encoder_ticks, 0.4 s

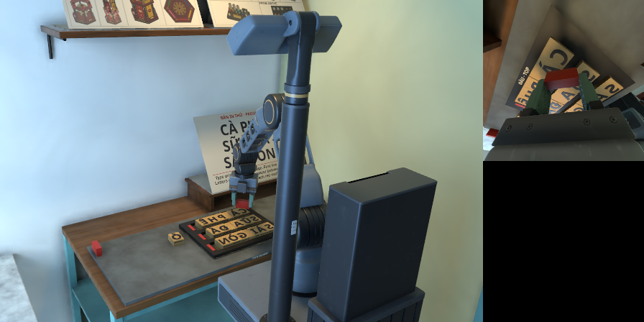R joints 10 27 107 0 43 30, 500 -81 96, 4 -1 -100, -64 -76 -2, 49. Torso joints 489. Base. Camera -711 695 790, 79 -50 -35, -52 -85 4
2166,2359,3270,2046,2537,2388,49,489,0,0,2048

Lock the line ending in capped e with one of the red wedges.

1996,2367,3266,2042,2522,2881,40,489,0,0,2048
